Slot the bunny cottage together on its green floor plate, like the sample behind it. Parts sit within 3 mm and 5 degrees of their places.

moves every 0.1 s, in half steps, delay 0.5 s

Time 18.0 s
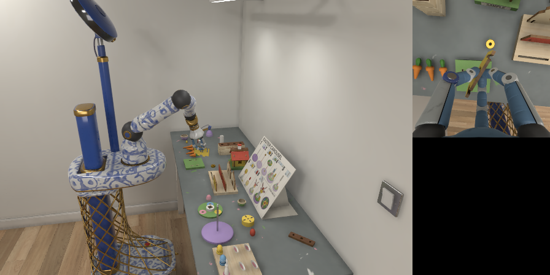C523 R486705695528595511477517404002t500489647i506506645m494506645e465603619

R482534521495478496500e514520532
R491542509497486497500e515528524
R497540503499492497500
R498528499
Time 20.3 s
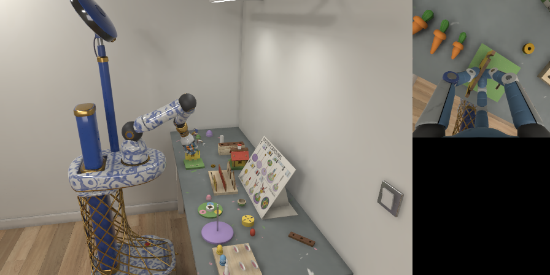C523 R472719709531593519524512404002t500489647i506506645m494506645e471612634

hold
hold
Rt500512494m509493494
Rt500507496i496495496m504495497
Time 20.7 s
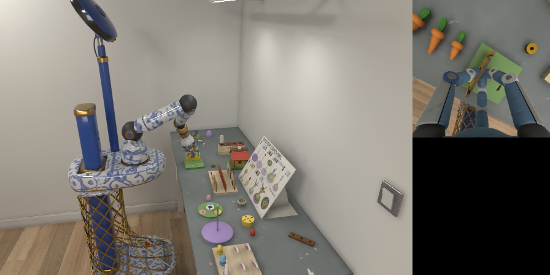C523 R472721709531593519524512404002t500489647i506506645m494506645e471613634

Rt500499498i504500499m496500500
Rt500494500i509503502m491503502
Rt500494500i510504502m489504502
Rt500494500i509504502m490504502
Rt500498500i504502501m496502501
Ri501500500
Rm501500500
hold
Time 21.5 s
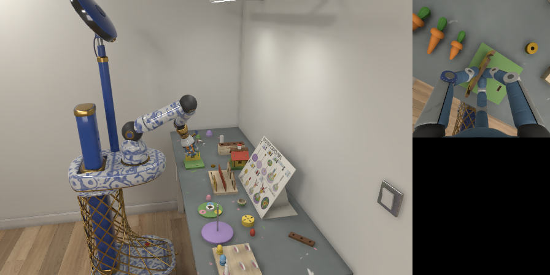C523 R472722709531593519524512404008t500486646i509506645m491506645e472614635

hold
hold
R500492500
R501480498e496490489
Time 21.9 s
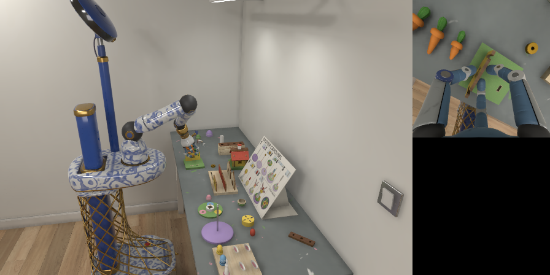C523 R472722709531593519524512404022t500481647i517510647m483510647e472614635

R503464497500504500500
R512456492500510500500t500497500i502502500m497501500
R531460483500518500500t500496500i503502500m496502500
R551472474499526502500
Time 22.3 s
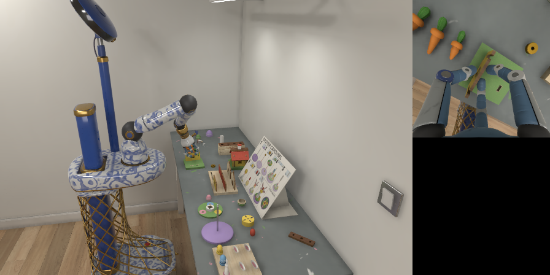C523 R472722709531593519524512404022t500481647i517509646m484510647e472614635

R565486463499534502500e496494474
R567496458497536501500e501502474
R561500451498538499500e501502474
R554500447498538499500
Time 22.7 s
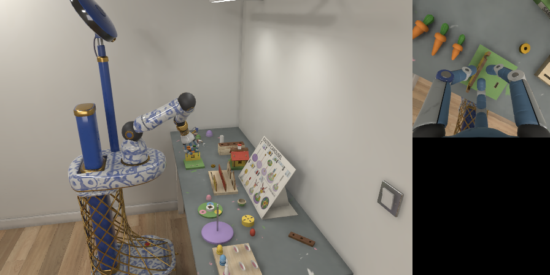C523 R473715708531593518521512403022t500481647i517509646m483510647e469609632

R545500443497536501500
R538500440497536501500
R530500437498536499500e494496473
R523500434498536499500
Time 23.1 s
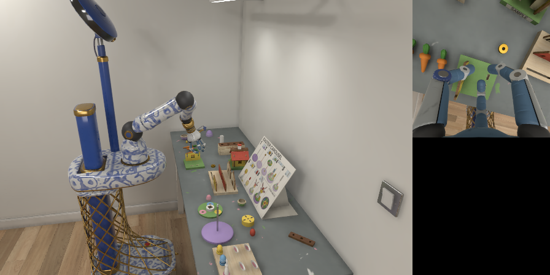C523 R486711701533594510499511401029t500478647i519511647m480512647e468607627

R517500431499536502500
R511500431499538502500
R508500427497538501500e488492473
R506500428497536501500e487494470
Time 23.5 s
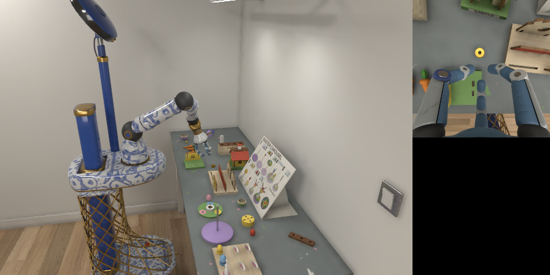C523 R496712688534594500472510405029t500478647i519511647m480512647e467606622

R506500426497536501500e487492470
R505500425497536501500e486492472
R504500427497536501500e485492474
R506500428497536501500e485494474
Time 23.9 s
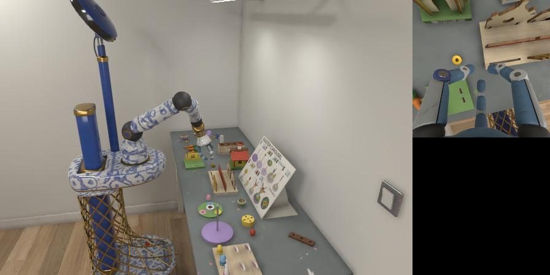C523 R500712674532594490447510416029t500478647i519511647m480512647e465604616

R508500429497536501500e485496474
R508500427497538501500e487498475
R510500428497538501500e489500475
R514500430499536502500
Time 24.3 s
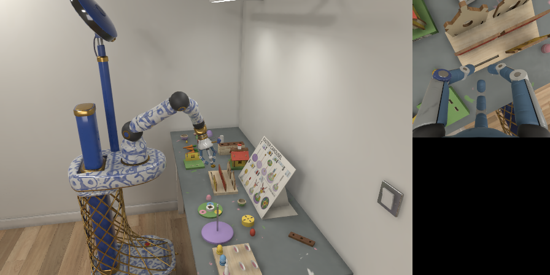C523 R501712658528594481426508433029t500478647i519511647m480512647e462603609

R514502434499534502500
R513504442498530499500
R510504458498522499500
R507504475497514501500
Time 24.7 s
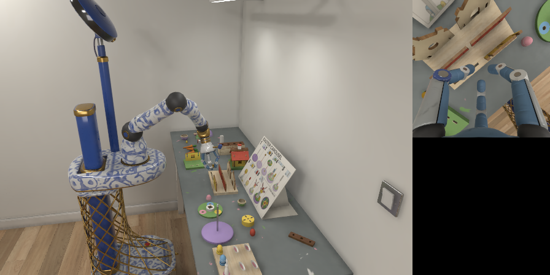C523 R503712642521594473411507455029t500478647i519511647m480512647e459602603

hold
R501500498
R500500500
hold
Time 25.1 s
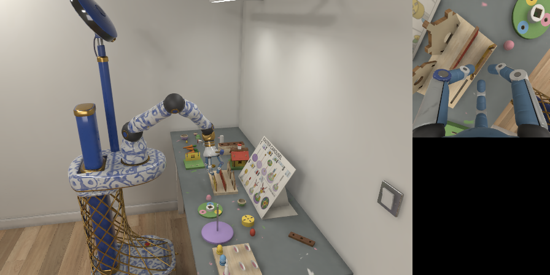C523 R505712628513594468402506479029t500478647i519511647m480512647e457602598

hold
hold
hold
R498508499
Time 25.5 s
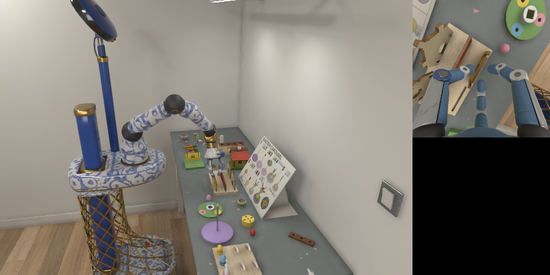C523 R506713624510594467401506485029t500478647i519511647m480512647e457603598

R497518501
R497528501e511520494
R498534499
R500532500
R499522502
R500512500
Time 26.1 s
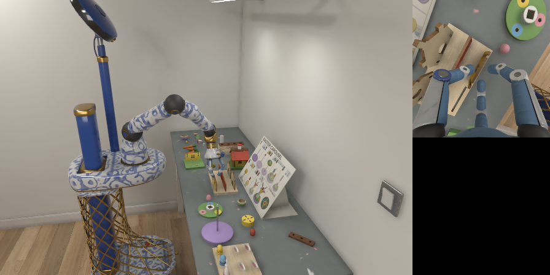C523 R506714624511594467401506485029t500478647i519511647m480512647e458603598

hold
hold
Rt500503500i498499500m502499500
Rt500505500i496498500m504497500
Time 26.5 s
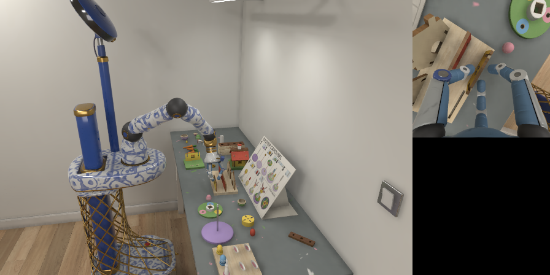C523 R506720624510594467401505485029t500478647i519511647m480512647e461608598

Rt500505500m504497500
Rt500505500i496497500m505497500
Rt500505500i496497500m505498500
Rt500505500i496497500m505498500
Rt500505500i495498500m505497500
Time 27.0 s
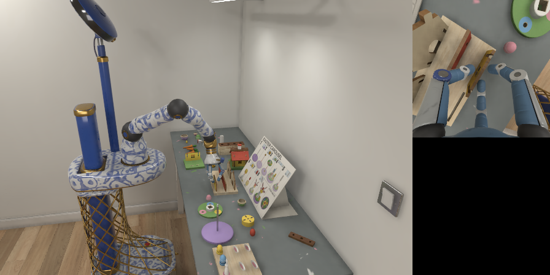C523 R506722624511594467401506485029t500478647i519511647m480512647e461609598

Rt500505500i495498500m505497500
Rt500500499i495497500m503498500
Rt500499499i495496499m500500499
Ri494496499
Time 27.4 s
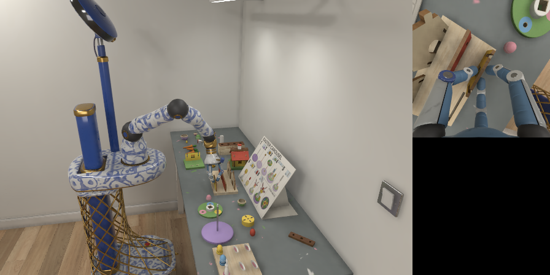C523 R506722624511594467401506485017t500485647i515508647m485508647e461609598

Ri496497499m501498499
Rt500506498i495496496m507495497
Rt500510496i491493493m512493494
Rt500513494i488492491m514492492
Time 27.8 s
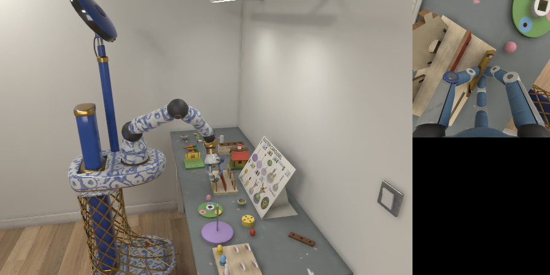C523 R506722624511594467401506485009t500488647i510507648m490507648e461609598

Rm511493493
Ri490492493m509493494
Rm510493493
Ri489492492
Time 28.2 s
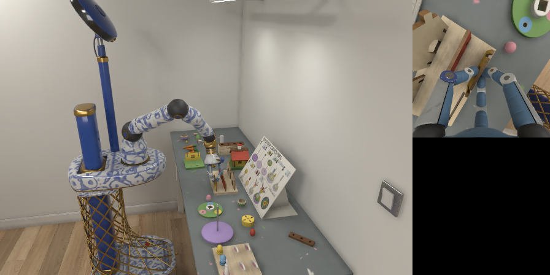C523 R506722624511594467401506485006t500486647i506505647m491505646e461609598

R500498500
R500490500
R500478500
R498458499501494498500
R498442499500486496500
R499442506496476494500e468458499
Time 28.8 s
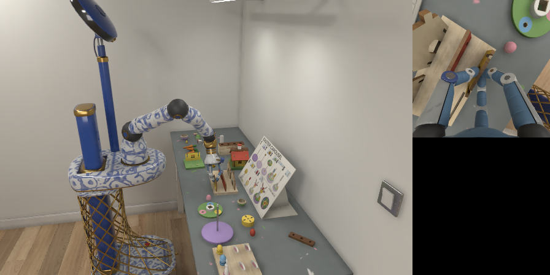C523 R506722624511594467401506485002t500487647i505504646m494504645e461609598

R503450517494468493500
R509464535494464493500
R509478548496464494500
R508486561496462494500
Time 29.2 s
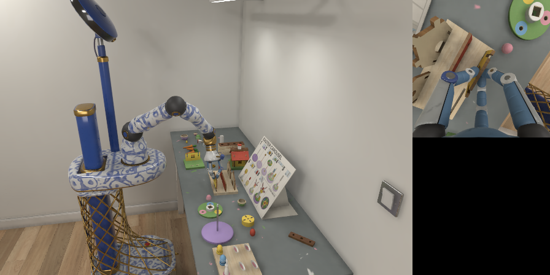C523 R506715624513594467402507482002t500487647i505504646m494504645e459605598

R506490564498462495500e508498521
R503494567498462495500e510502517
R499496565497462497500e511502520
R493498569499462497500e510500522
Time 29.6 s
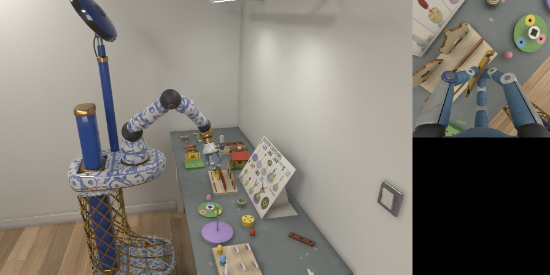C523 R507706630525592468409510459002t500487647i505504646m494504645e453597599

R491500570499462497500e511502520
R485502568500462500500
R479502567500460500500
R473502565500460500500
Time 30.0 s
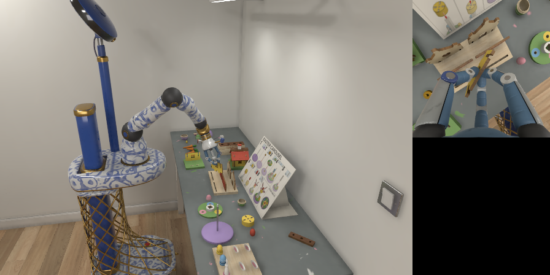C523 R509704643536590475425512435002t500487647i505504646m494504645e454596603

R469502565499462502500e508502517
R463502563498462504500e509504515
R458504560498462504500e508502517
R451502557498462504500e506500516
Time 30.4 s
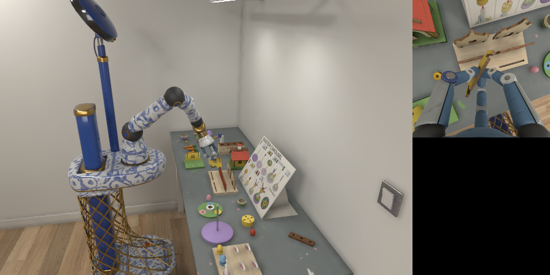C523 R506704659542589485446512417002t500487647i505504646m494504645e457596608

R448502553498462505500e504500515
R443504549497462507500
R438504545499462508500
R440508537499464508500
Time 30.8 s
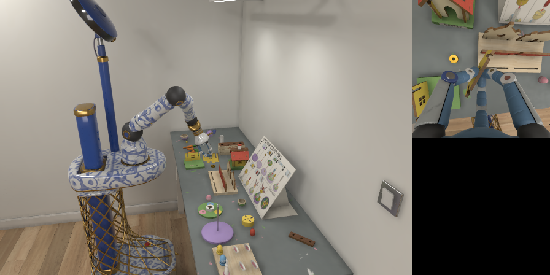C523 R499705673544590497472510404002t500487647i505504646m494504645e458597612

R444518528496466509500
R461534520497474507500e522526510
R478546510499484506500e530538507
R492540503e525534507
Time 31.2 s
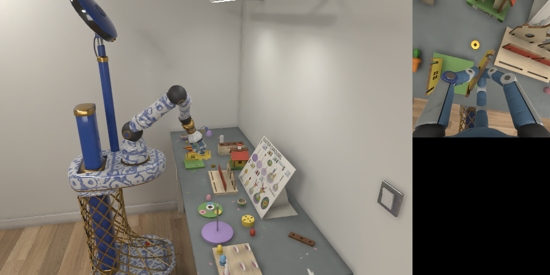C523 R487706684540591507500507400002t500487647i505504646m494504645e459597617

R497528501500498500500e519526506
R498516499e509512504
hold
hold
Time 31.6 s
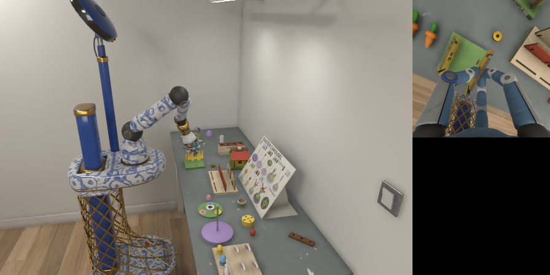C523 R476711690533594512521506402002t500487647i505504646m494504645e461599620

hold
hold
hold
hold
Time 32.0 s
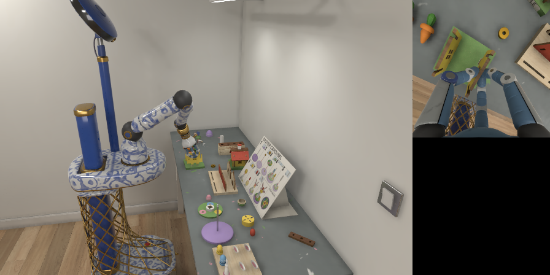C523 R476717690532594513523506403002t500487647i505504646m494504645e466604621

R502500501499500502500
R503504499501500503500
R501508498503500503500
R499510497503498503500
R501510498501498503500
R500512500
R500512500
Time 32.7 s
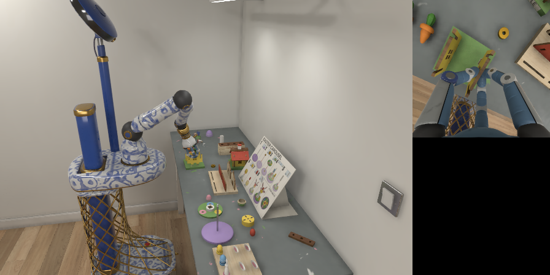C523 R476717690531594513523506403002t500487647i505504646m494504645e466604621

R500510500
R500510500
R500510500
R500506500
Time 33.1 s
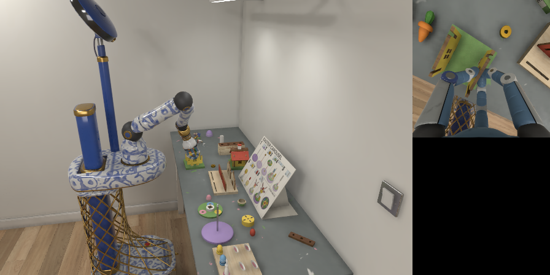C523 R476719690529595514524507403002t500487647i505504646m494504645e466605620

hold
R500502500
hold
hold
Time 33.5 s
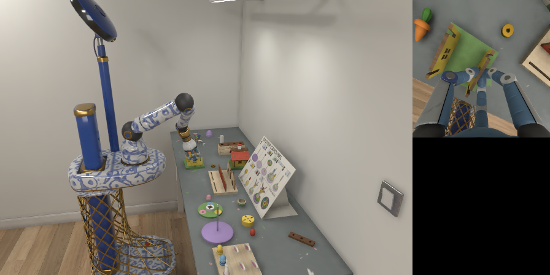C523 R476721690529595514524507403002t500487647i505504646m494504645e468607621

R500500500
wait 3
R500500500
hold
hold
Ri489492492m510493493
Rt500508496i493494495m506495495
Rt500502499i499498499m501498499
Rt500499500i503500500m498500500
Rt500499500i504501500m496501500
Rt500498500i504501500m495501500
Ri504501500m496501500
Rt500495500i508503501m493503501
Ri507503501
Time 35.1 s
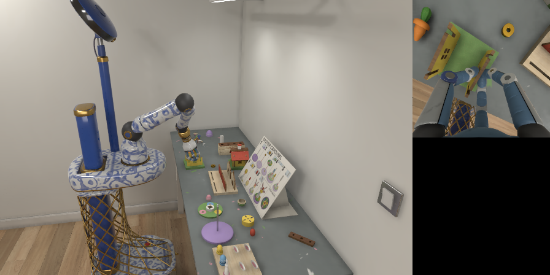C523 R476722690529595514524507403003t500486647i505505645m494505645e468608621

Rt500498500m495503502
hold
hold
hold
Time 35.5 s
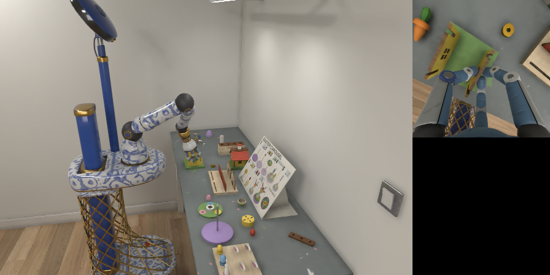C523 R476722690529595514524507403011t500484647i510506645m489506645e468608621

R500492500
R500482500
R500468500501506503500
R500460500503510503500
R500464500506518505500
R500474500508526508500
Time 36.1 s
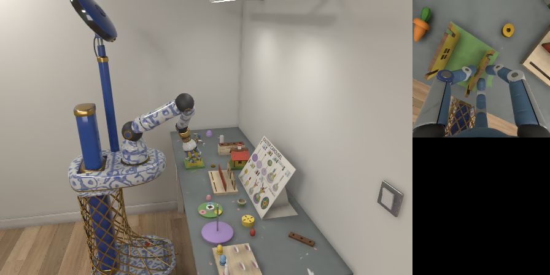C523 R476722690529595514524507403021t500481647i516509646m484509647e468608621

R501484503509532510500e497498488
R500488504509534510500t500498500i502502500m498501500e502506490
R499492506509534510500t500496500i504502500m497502500
R498494510509534509500m497502500
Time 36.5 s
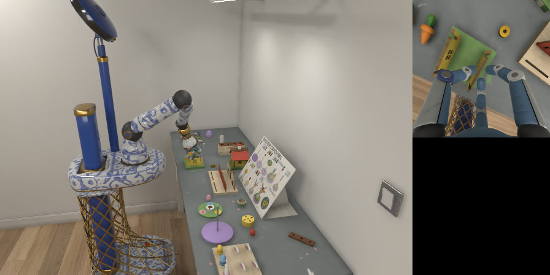C523 R476716690529595514520509402021t500481647i516509646m484509647e464603620

R497494512511536509500
R498494510511536509500i501501500
R498494510509534510500
R497494512509534510500
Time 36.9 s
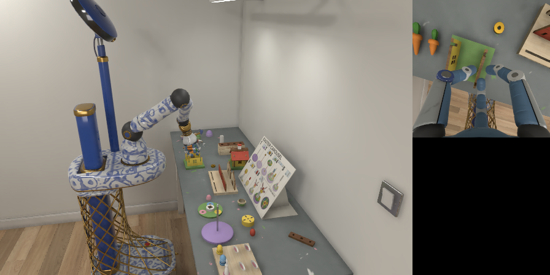C523 R476712690525596514497515401022t500481647i516509646m483509647e463601617

R497496512509536509500e504506500
R498494510509536509500
R498494510509534509500
R497494512509534509500
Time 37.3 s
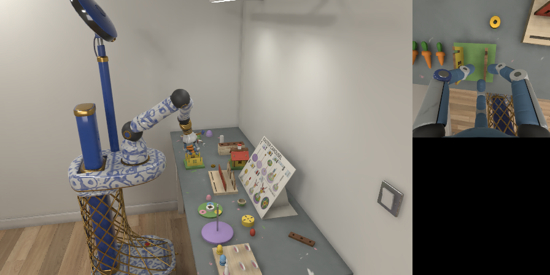C523 R475710692523596515470522407029t500477647i520511646m481511647e463601617

R497496512509536509500
R498496510509536509500
R496494509509534509500e501502498
R495494511509534509500e502502501
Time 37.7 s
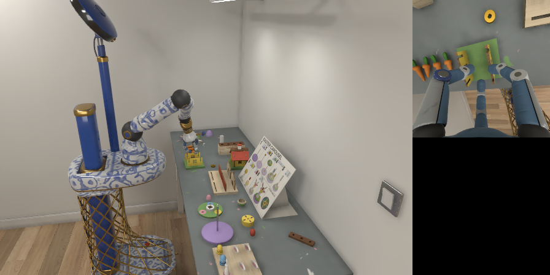C523 R475709695520597516446524420030t500477647i520511646m480511647e464602618

R497494512508534508500e500500504
R497494512508534508500e500498504
R498494510509536509500
R498494510509536509500
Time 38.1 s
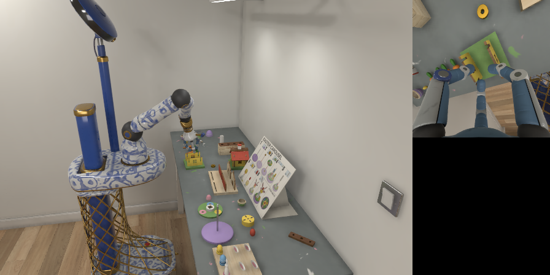C523 R474708697518597517425525438030t500477647i520511646m480511647e464602619

R498494510509536509500
R497494512509534509500
R497496512508534508500
R498496510508536508500e500498504
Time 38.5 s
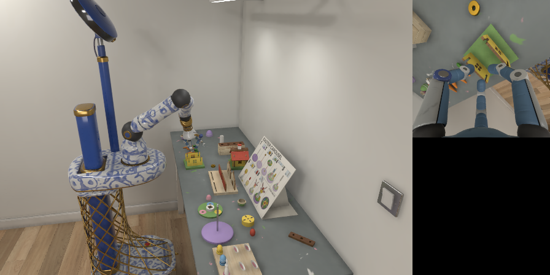C523 R473707699517597519411523461030t500477647i520511646m480511647e464602619

R496494509509536509500e499500502
R496494509509534509500e498498504
R497494512509534509500e497496507
R497494512509536509500e497496507
